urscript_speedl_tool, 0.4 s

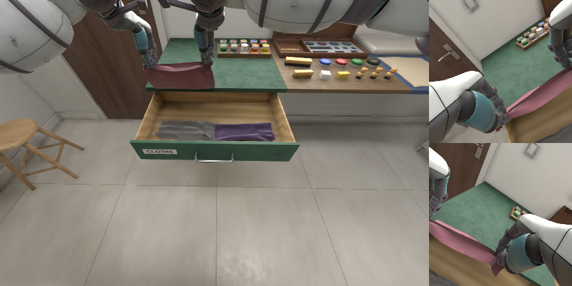R -30 262 563, -1 100 0, 3 0 100, 0, tips 23 65 149, 30 82 153, 5 77 153. L -229 267 564, 1 100 -1, -2 -1 -100, 0, tips 24 -55 153, 31 -74 153, 4 -63 154. Base. Camera 1222, 0 79 62, 100 0 0

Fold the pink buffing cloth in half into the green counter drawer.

speedl(in_tool([-0.005, -0.143, 0.012, 0.00, 0.00, 0.00]), a=5) # right
rq_move(255) # right
set_thumb([0.000, 0.000, 0.000]) # right
set_index([0.000, 0.000, 0.000]) # right
set_middle([0.000, 0.000, 0.000]) # right
speedl(in_tool([0.004, 0.145, 0.013, 0.00, 0.00, 0.00]), a=5) # left
rq_move(255) # left
set_thumb([0.000, 0.000, 0.000]) # left
set_index([0.000, 0.000, 0.000]) # left
set_middle([0.000, 0.000, 0.000]) # left
set_base([0.000, 0.000, 0.000])
